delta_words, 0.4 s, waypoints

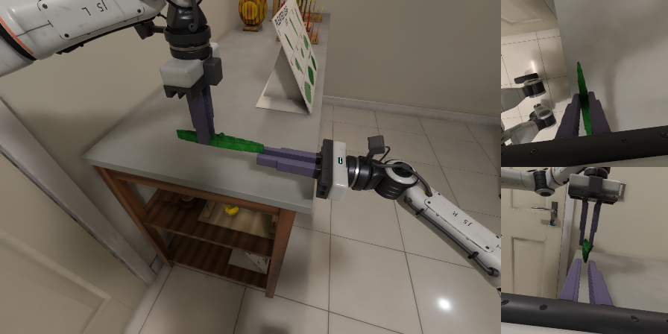R 29 322 347, -97 0 26, 26 1 97, 15. L -95 292 381, 0 100 0, 26 0 97, 17. Base. Head 10 46. Camera 407, 0 72 70, 100 0 0

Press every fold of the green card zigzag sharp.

R right 7 near 1 L right 0 close 17 B500500500
